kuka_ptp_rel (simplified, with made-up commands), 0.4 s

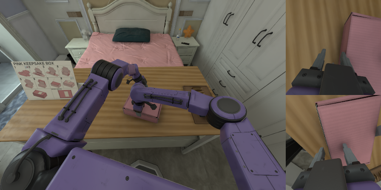R joints 90 -6 76 78 -67 -90 24, 444 131 98, 11 0 -99, 99 -3 11, 60. L joints 106 -6 -10 57 -152 71 43, 629 146 73, -2 -47 -88, -100 4 0, 50. Torso joints 805. Base. Head 16 52. Camera 123 21 685, 60 18 -78, 28 -96 0

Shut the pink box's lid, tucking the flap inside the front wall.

R: PTP_REL {A1 -0.60, A2 -0.58, A3 -0.38, A4 -1.67, A5 1.30, A6 -0.07, A7 -1.38}
R: GRIP(60.3)
L: GRIP(50.2)
